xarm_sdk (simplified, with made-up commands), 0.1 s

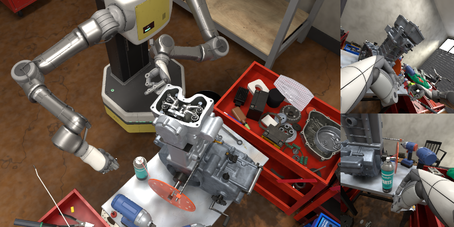R 477 -594 99, 9 46 -88, 99 -11 4, 0, tips 18 40 122, 19 62 124, 7 47 71, -11 45 64. L 415 -333 254, -1 -95 -30, -100 3 -7, 0, tips 23 -48 87, 19 -50 134, 6 -47 81, -11 -43 72. Camera 997 -830 1361, -35 38 -86, 73 69 1
right.set_servo_cartesian([476.9, -593.9, 99.3, 177.1, -27.8, 85.1])
right.set_gripper_position(0)
right.move_thumb(17.9, 39.9, 122.0)
right.move_index(18.9, 61.9, 123.5)
right.move_middle(6.9, 47.1, 71.2)
right.move_ring(-10.8, 45.2, 63.6)
left.set_servo_cartesian([415.3, -333.3, 254.3, -167.7, -72.2, -103.5])
left.set_gripper_position(0)
left.move_thumb(22.6, -48.0, 86.5)
left.move_index(19.0, -50.5, 134.1)
left.move_middle(6.2, -47.1, 80.8)
left.move_ring(-10.8, -43.4, 71.8)

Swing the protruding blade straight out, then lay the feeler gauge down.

right.set_servo_cartesian([459.1, -563.6, 128.5, 176.7, -37.5, 83.8])
right.set_gripper_position(1)
right.move_thumb(17.9, 43.9, 121.1)
right.move_index(19.4, 58.0, 121.8)
right.move_middle(6.9, 47.2, 71.2)
right.move_ring(-10.7, 44.5, 63.3)
left.set_servo_cartesian([415.2, -339.3, 252.3, -167.6, -72.2, -103.6])
left.move_thumb(22.2, -48.2, 86.5)
left.move_index(18.7, -51.6, 134.9)
left.move_middle(6.2, -47.1, 80.7)
left.move_ring(-10.7, -43.3, 72.4)
